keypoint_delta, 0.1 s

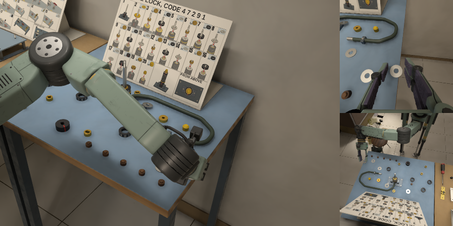R 111 644 613, 25 74 62, 91 2 -40, 41. Base. Camera 679, 5 61 79, 100 -8 0

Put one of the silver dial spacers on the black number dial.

R499505500499500501499500500 B500500500
